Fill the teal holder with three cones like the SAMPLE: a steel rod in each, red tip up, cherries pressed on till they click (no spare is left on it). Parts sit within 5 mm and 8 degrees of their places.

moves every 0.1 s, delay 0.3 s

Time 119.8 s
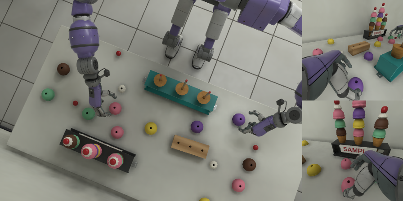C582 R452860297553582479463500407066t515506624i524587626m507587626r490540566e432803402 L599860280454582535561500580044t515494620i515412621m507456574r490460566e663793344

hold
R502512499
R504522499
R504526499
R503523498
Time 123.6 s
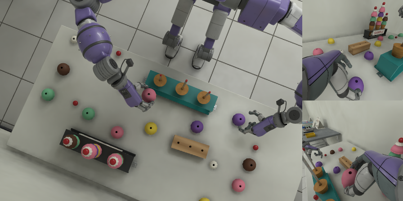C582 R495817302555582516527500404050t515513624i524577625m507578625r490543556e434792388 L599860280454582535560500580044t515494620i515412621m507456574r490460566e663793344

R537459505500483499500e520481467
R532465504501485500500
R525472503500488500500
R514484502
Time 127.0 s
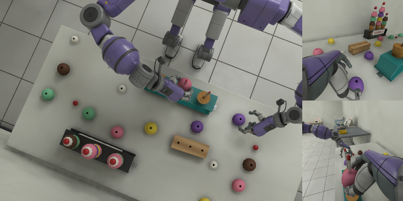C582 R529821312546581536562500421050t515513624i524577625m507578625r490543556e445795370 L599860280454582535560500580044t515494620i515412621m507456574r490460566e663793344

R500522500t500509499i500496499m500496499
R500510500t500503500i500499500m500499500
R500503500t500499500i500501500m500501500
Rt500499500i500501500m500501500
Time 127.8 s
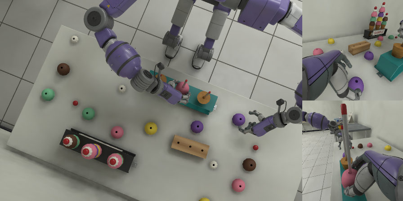C582 R529841312546582536562500421053t515511625i524579625m507580625r490543556e446805373 L599860280454582535560500580044t515494620i515412621m507456574r490460566e663793344

Rr500499505
Rr500499506
Rr500499505
Rr500499504
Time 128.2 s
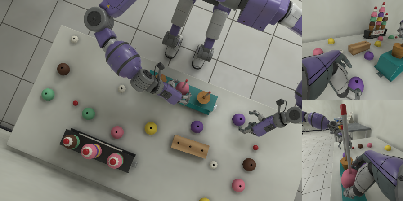C582 R529841312546582536562500421062t515507625i524584625m507584625r490542558e446805373 L599860280454582535560500580044t515494620i515412621m507456574r490460566e663793344

hold
hold
R489494491
R477489481
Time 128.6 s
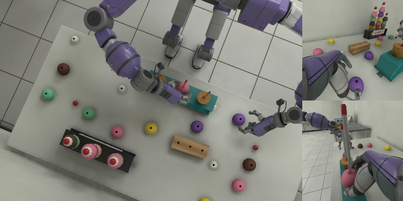C582 R528841312546582536562500421062t515508625i524585625m507585625r490540565e446805373 L599860280454582535560500580044t515494620i515412621m507456574r490460566e663793344

R468490472500503500500
R466497469500506500500t500498500i500503500m500502500e501493495
R466510466500511500500
R467522464500515501500i500502500
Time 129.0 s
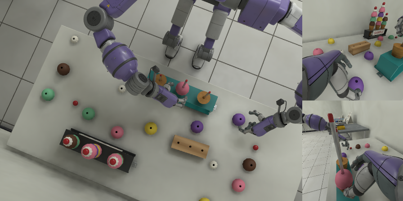C582 R522838307546582535561500421062t515508625i524585625m507585625r490540565e446804372 L599860280454582535560500580044t515494620i515412621m507456574r490460566e663793344

R469530464500518501500
R470532463499519501500
R470532463499519501500
R472531465499518500500e512508490
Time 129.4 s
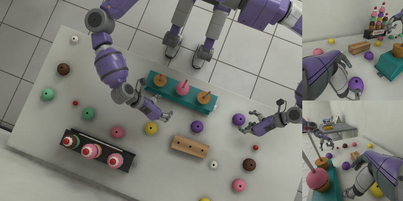C582 R508843293551582528547500412066t515506625i524587625m507587625r490540565e447803370 L599860280454582535560500580044t515494620i515412621m507456574r490460566e663793344

R475528468500516500500e514507490
R480522475500513501500e513506491
R489513486
R497504495499503501500
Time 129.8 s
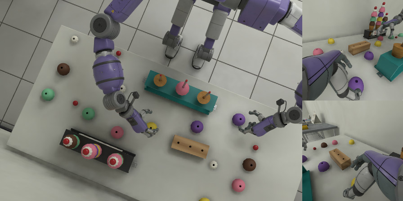C582 R496856277557581513523500403066t515506625i524587625m507587625r490540566e452808368 L599860280454582535560500580044t515494620i515412621m507456574r490460566e663793344

hold
hold
R502512500
R504522501
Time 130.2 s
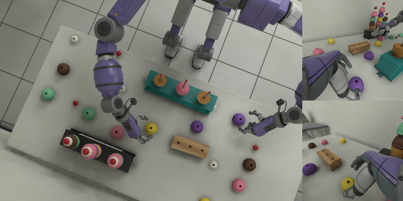C582 R492860272557582508514500401066t515506625i524587625m507587625r490540566e455810365 L599860280454582535560500580044t515494620i515412621m507456574r490460566e663793344

R505526501
R505523501
R504520501
R503517500
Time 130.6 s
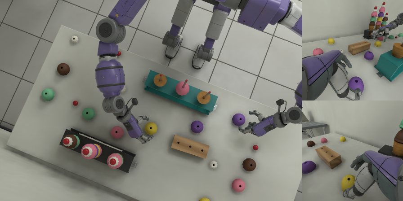C582 R493866272557582508514500401066t515506625i524587625m507587625r490540566e457812365 L599860280454582535560500580044t515494620i515412621m507456574r490460566e663793344

R501510500
hold
R500500500
Rt500502500i500497500m500497500
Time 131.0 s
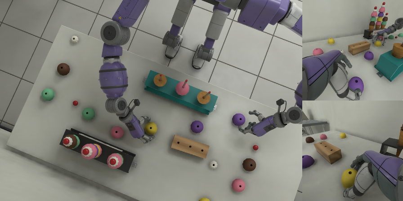C582 R495874273557582508514500401066t515506625i524587625m507587625r490540566e461816364 L599860280454582535560500580044t515494620i515412621m507456574r490460566e663793344

Rt500505500i500495500m500495500
Ri500495500m500495500
Rt500504500i500495500m500495500
Rt500504500i500495500m500495500
Rt500504500i500495500m500495500
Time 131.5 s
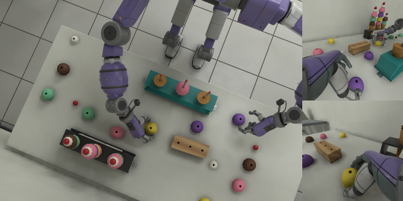C582 R495874273557582508514500401062t515508625i524585625m507585625r490540566e461817364 L599860280454582535560500580044t515494620i515412621m507456574r490460566e663793344

Rt500499500i500495500m499500500
Rt500501500i500499500m500499500
Rt501506499i499499499m500497499
Rt501512499i499497500m500495499r500500497
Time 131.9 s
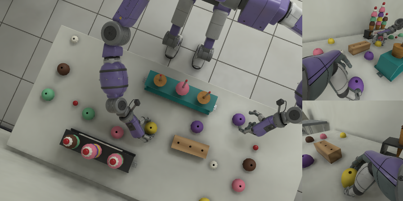C582 R495874273557582508514500401053t515511625i524579625m507579626r490540566e461817364 L599860280454582535560500580044t515494620i515412621m507456574r490460566e663793344

R500498500t501513499i499495500m500494499
R500485500t500511499r500500497
R501470502t500512499i500493499m500492499r500500497e483484504
R504459507500498500500e477479508
R508453512500497500500r500500497e476478510
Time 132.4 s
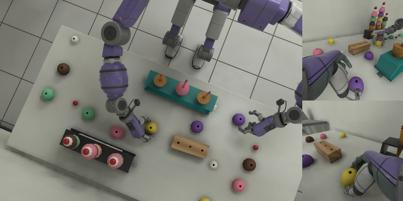C582 R495874273557582508514500401051t515513624i523578626m506579625r490540563e461817364 L599860280454582535560500580044t515494620i515412621m507456574r490460566e663793344

R512451518500496500500e476477512
R514452521500495499500r500501497e478476514
R515452524501495499500e481478512
R515452524501495499500e485479510
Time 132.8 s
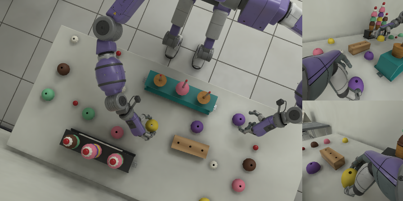C582 R496858275556582509516500401050t515512624i524577625m506578626r490540560e453809367 L599860280454582535560500580044t515494620i515412621m507456574r490460566e663793344

R515452523500495500500r500501499e487478509
R515452523500494500500e489478507
R515453523501494499500e491479506
R515452523501495499500r499501499
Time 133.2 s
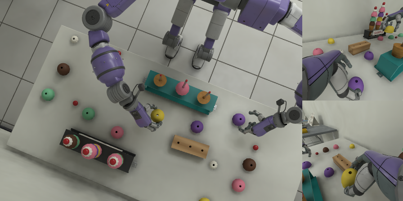C582 R503838285556582512522500402050t515512624i524577625m506578626r490541557e444799372 L599860280454582535560500580044t515494620i515412621m507456574r490460566e663793344

R516451523500495500500
R515453523500494500500
R516451524500494500500
R515453523501495499500
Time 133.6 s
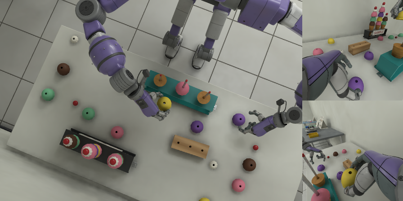C582 R509818295555582516529500404050t515512624i524577625m506578626r490542556e440790375 L599860280454582535560500580044t515494620i515412621m507456574r490460566e663793344

R513459520501496499500e500480499
R510469515500496500500e500482500
R506482508
hold
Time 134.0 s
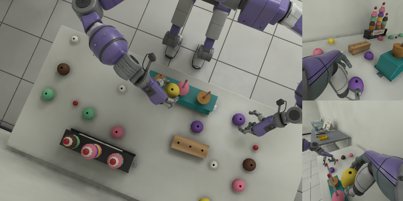C582 R515799305553582520536500407050t515512624i524577625m506578626r489543556e439782376 L599860280454582535560500580044t515494620i515412621m507456574r490460566e663793344

R500500500
hold
R501500501
R509502504
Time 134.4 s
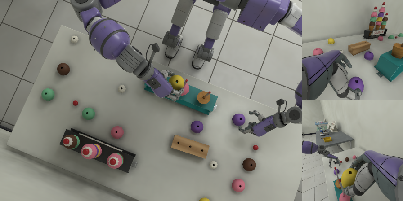C582 R518790309552582522539500408050t515512624i524577625m507578626r489543556e439777376 L599860280454582535560500580044t515494620i515412621m507456574r490460566e663793344

R518503508
R523503510
R522503509
R513504506
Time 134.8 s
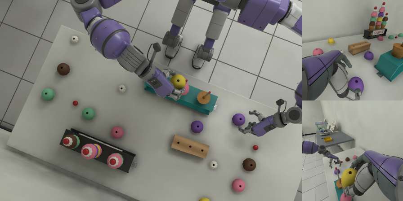C582 R520791310552582522539500408050t515512624i524577625m507578626r489543556e439777376 L599860280454582535560500580044t515494620i515412621m507456574r490460566e663793344

R505505502
R500506500
R500506500
R500506500
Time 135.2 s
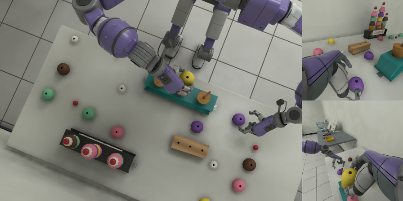C582 R528792313552582522539500408050t515512624i524577625m507578626r489543556e441777374 L599860280454582535560500580044t515494620i515412621m507456574r490460566e663793344

R500505500
hold
hold
R498497499
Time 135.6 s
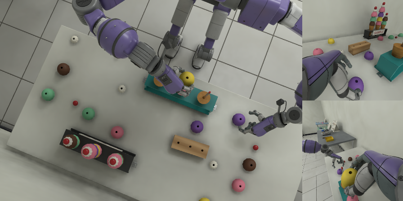C582 R528794313553582522539499408050t515512624i524577625m507578626r489543556e441778374 L599860280454582535560500580044t515494620i515412621m507456574r490460566e663793344

R496491498
R489490495
R482492493
R478495491501500499500
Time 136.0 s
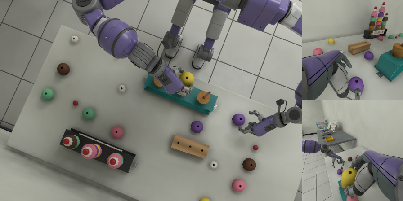C582 R527793312553582522539500408050t515512624i524577625m507578626r489543556e440778374 L599860280454582535560500580044t515494620i515412621m507456574r490460566e663793344

R480497491
R488498494
R496499498
hold
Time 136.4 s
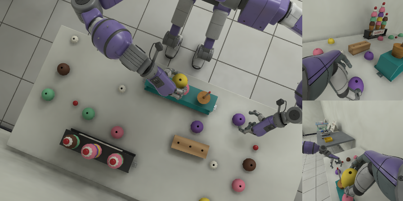C582 R520790310553582522539500408050t515512624i524577625m507578626r489543556e440778375 L599860280454582535560500580044t515494620i515412621m507456574r490460566e663793344

hold
R509501504e500496500
R519503508
R524503510
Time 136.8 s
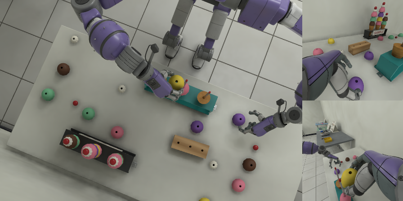C582 R518790309553582523539500408050t515512624i524577625m507578626r489543556e440778375 L599860280454582535560500580044t515494620i515412621m507456574r490460566e663793344

R522503509
R513504505
R504505502
R500506500
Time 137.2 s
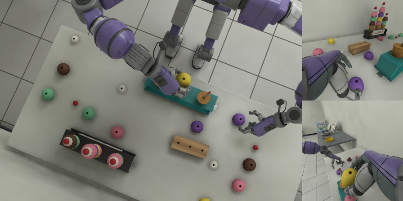C582 R526791312553582523539500408050t515512624i524577625m507578626r489543556e440777374 L599860280454582535560500580044t515494620i515412621m507456574r490460566e664793344

R500506500
R500506500
R500505500
hold
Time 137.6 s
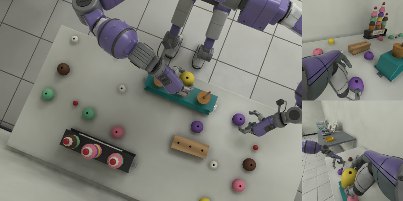C582 R528793312553582523539500408050t515512624i524577625m507578626r489543556e441778374 L599860280454582535560500580044t515494620i515412621m507456574r490460566e663793344

hold
R498494499
R496488498
R489488496
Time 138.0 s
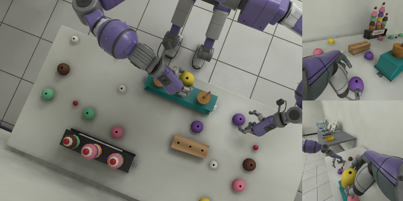C582 R528795312553582523539500408050t515512624i524577625m507578626r489543556e441779374 L599860280454582535560500580044t515494620i515412621m507456574r490460566e664793344

R482493493
R478496491
R480497492
R488498496
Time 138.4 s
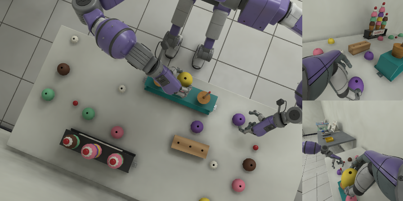C582 R525791311553582522539500408050t515512624i524577625m507578626r489543556e440777374 L599860280454582535560500580044t515494620i515412621m507456574r490460566e664793344

hold
hold
hold
R510501503e501495499
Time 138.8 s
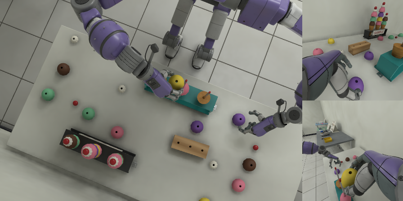C582 R518790309553582523539500408050t515512624i524577625m507578626r489543556e439778376 L599860280454582535560500580044t515494620i515412621m507456574r490460566e663793344

R520503507
R525503509
R522504508
R513504505
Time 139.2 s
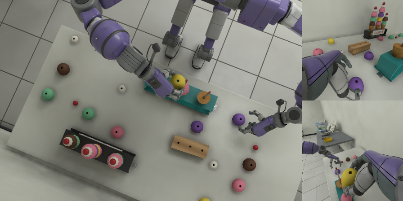C582 R521790310553582523539500408050t515512624i524577625m507578626r489543556e440778375 L599860280454582535560500580044t515494620i515412621m507456574r490460566e663793344

R505505502
R500506501
R500506500
R500506500
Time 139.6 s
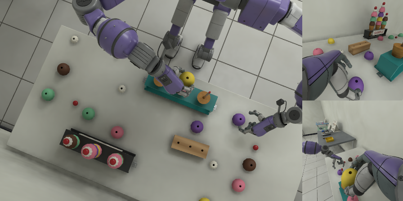C582 R528792312553582523539500408050t515512624i524577625m507578626r489543556e441777373 L599860280454582535560500580044t515494620i515412621m507456574r490460566e663793344

R500505500
hold
hold
hold
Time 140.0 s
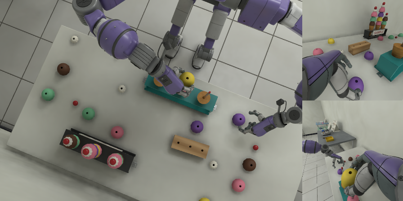C582 R528795312553582523539500408050t515512624i524577625m507578626r489543556e441778374 L599860280454582535560500580044t515494620i515412621m507456574r490460566e663793344

R500510500
R501521500
R501532500
R500538500e497516505
R499544500
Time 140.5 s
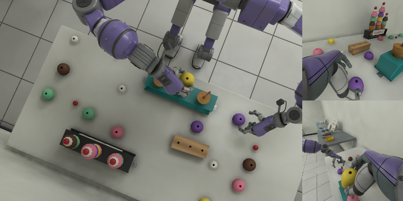C582 R528796312553582522539500408050t515512624i524577625m507578626r489543556e440779374 L599860280454582535560500580044t515494620i515412621m507456574r490460566e663793344

R500545500
R500544500
R500540500
R500530500
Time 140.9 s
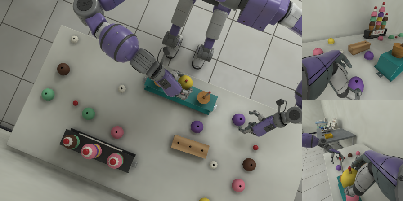C582 R528811312553582523539500408050t515512624i524577625m507578626r489543556e440786376 L599860280454582535560500580044t515494620i515412621m507456574r490460566e663793344

R500521500t501509499i500496499m499494498
R500511500t500503500i500499500m500498500e500501501
Rt500499500i500501500m500501500
Rt500499500i500502500m501502500
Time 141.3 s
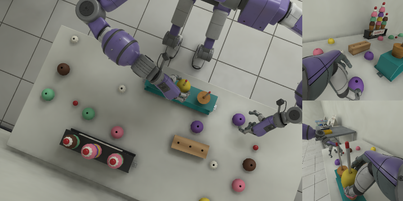C582 R528828312553582523539500408050t515512624i524577625m507578626r489543556e440795377 L599860280454582535560500580044t515494620i515412621m507456574r490460566e664793344

Rt500499500i500502500m500502500
Rt500498500i500503500m500502500
Rt500496500i500506500m500506500r500499502
Rt500497500m500505500r500499505
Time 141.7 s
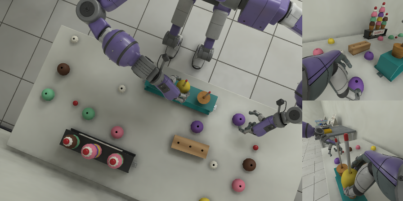C582 R528831312553582523539500408054t515511624i524579625m506580626r489543556e440795377 L599860280454582535560500580044t515494620i515412621m507456574r490460566e663793344

Rt500499500r501497506
Rr501498506
Rt500501500i499501500r501499505
hold
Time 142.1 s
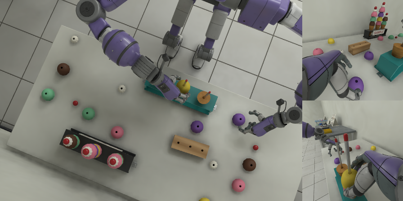C582 R528831312553582523539500408062t515508624i524584625m507585626r489542558e440795377 L599860280454582535560500580044t515494620i515412621m507456574r490460566e663793344

Rr500500502
hold
hold
Li500499500m500500501
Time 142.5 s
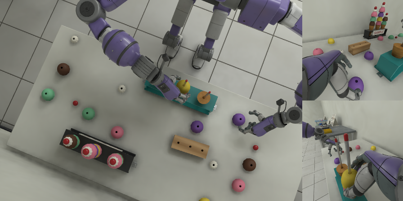C582 R528831312553582523539500408062t515508624i523585625m507586626r490540565e440795377 L599860280454582535560500580044t515494620i515412621m507456574r490460566e663793344

Lt501505502i502495503m499499512
Lt501511504i505488504m498490532
Lt499515503i506485503m499461547
Lt500513501i506492501m501441537
Lt500508499i504496500m502455518
Li502498499m501474501
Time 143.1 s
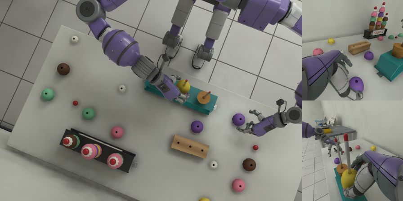C582 R528831312553582523539500408062t515508624i523585625m507586626r490540566e440795377 L599860280454582535560500580059t515502623i518403625m505453598r490460566e663793344

Lm500489499
hold
R493497497 Lt500495501i501504500m500508500
R480490491 Lt500489501i501509499m500513500
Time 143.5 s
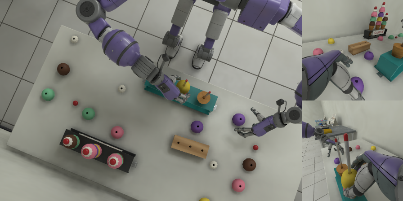C582 R528831312553582523539500408062t515508624i523585625m507586626r490540566e440795377 L599860280454582535560500580096t515512623i523396625m506399625r490460566e663793344

R467487485500502500500 Lt500487501i501508499m500512500
R461490482500505500500 Lt500487500
R460499481500510500500t500498500i500502500m500502499 Lt500494500i500501499m500505500
R464509482500515500500 Lt500498500i500501500m500501500
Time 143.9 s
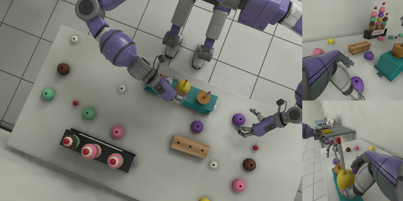C582 R523828310553582522539500408062t515508624i523586625m507586626r490540566e439794378 L599860280454582535560500580084t515504624i524406627m506405625r490460566e663793344

R468516483500519500500 Lt500494500i500505500m500504500r500500499
R470519483500520500500 Lt500498500i500503500m500502500r500501500
R471519484500520500500 Lt500496500r500501500
R471519483500520501500e496500509 Lt500501500i500501500m500501500r500500501
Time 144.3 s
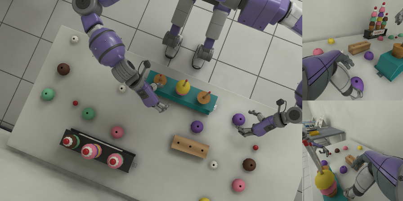C582 R507829302556582513523500403065t515507624i523587625m507587625r490540566e437794383 L599860280454582535560500580072t515496624i524409625m506410625r490460566e663793344

R470519483499520501500e497500507
R471518483499520501500
R471518484500520500500
R471518484500520500500
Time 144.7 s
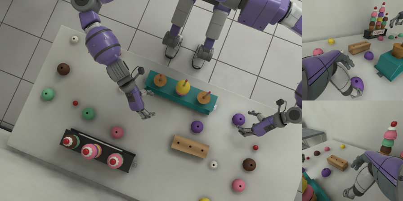C582 R495837295557582497494500400066t515507624i523587625m507588625r490540566e435795388 L599860280454582535560500580066t515493624i524412625m506412625r490460566e663793344

R471519483500520500500
R472518483500520501500
R472518483500520501500
R471519483500520501500
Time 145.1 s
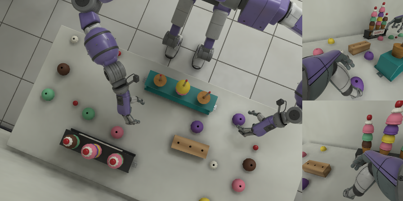C582 R482844287554582481466500406066t515507624i523587625m507588625r490540566e435797389 L599860280454582535560500580066t515494624i524413625m506412625r490460567e663793344

R472519483499520500500
R472519482499520500500
R474517483500519500500e510512488
R477514485500517501500e510509488
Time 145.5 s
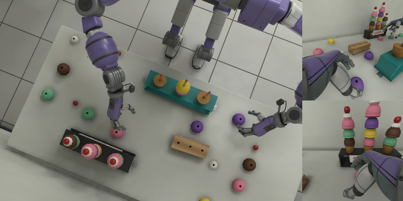C582 R470852280546582467441500419066t515506624i523587625m507588625r490540566e437803387 L599860280454582535560500580066t515494624i524413625m506412625r490460567e663793344

R485510491500511501500
R493505496
hold
hold
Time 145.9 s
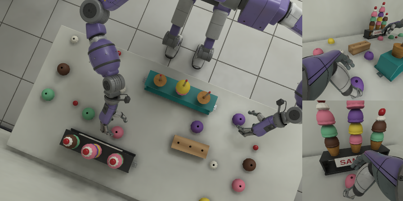C582 R459859273536582456423500436066t515506624i523587625m507588625r490540566e441808383 L599860280454582535560500580066t515494624i524413625m506412625r490460567e663793344

L498511501
L497522503
L496526504e496513498
L497523502e496511498
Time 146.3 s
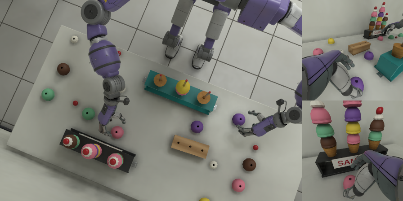C582 R458859273535582455422500438066t515506624i523587625m507588625r490540566e442809382 L599860280454582535560500580066t515494624i524413625m506412625r490460566e663793344

L497519501
L497517502
hold
L499504501
